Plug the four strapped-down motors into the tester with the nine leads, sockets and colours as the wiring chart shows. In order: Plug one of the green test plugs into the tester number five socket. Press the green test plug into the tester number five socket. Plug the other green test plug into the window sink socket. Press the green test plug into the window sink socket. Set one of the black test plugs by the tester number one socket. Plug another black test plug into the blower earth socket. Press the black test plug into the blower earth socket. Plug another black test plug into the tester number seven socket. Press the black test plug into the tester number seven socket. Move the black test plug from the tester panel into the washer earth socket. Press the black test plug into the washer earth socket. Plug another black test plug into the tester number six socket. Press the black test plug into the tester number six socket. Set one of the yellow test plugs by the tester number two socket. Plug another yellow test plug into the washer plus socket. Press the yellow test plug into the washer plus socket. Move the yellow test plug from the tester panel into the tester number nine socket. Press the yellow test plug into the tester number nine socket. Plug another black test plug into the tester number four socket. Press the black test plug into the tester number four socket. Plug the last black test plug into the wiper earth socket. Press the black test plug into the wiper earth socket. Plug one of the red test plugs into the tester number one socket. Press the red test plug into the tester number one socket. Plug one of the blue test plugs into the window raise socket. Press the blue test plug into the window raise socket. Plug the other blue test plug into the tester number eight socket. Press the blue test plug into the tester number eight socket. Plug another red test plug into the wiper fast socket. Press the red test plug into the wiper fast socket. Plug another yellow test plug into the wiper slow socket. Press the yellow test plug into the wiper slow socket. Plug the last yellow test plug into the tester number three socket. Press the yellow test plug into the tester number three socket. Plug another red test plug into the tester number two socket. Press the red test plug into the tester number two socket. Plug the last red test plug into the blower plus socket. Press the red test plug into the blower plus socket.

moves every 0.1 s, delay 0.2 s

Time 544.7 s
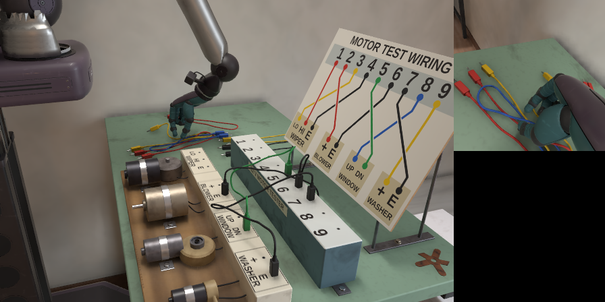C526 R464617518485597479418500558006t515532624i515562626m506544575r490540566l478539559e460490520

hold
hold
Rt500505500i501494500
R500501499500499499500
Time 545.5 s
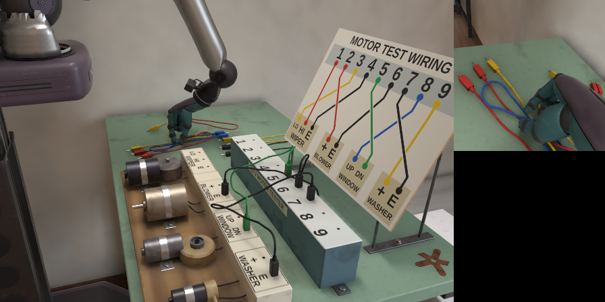C526 R464620518486597479417500556000t515536624i516559627m506544575r490540566l478539559e460492520

Rt500505500
Rt500506500
R501496499498503502500
R503487501493508505500t500504500i501496499
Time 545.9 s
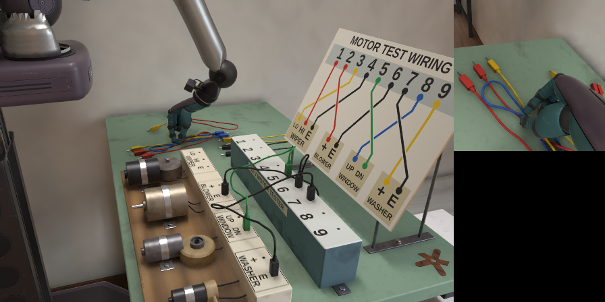C526 R464620518486597479417500556000t515542625i516559626m506544575r490540566l478539559e460492520

R505479504489512509500t501506497i502490497m500500499r500500499
R506474507486514511500t501514494i503482494m500500497r500500497l501500497
R507473508486514512500t502519492i504478492
R508474509487514513500m500500497r500500497
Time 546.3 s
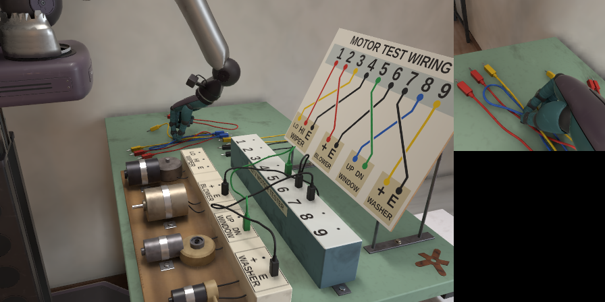C526 R465616518477593472422500563000t515544625i516557626m506544574r490540566l479539559e459492521

R509474510488515513500m500500497r500500497l501500497
R510475510488515514500m500500497
R509480508490512512500m500500497r500500497
R505488505m500500497r500500497l500500498
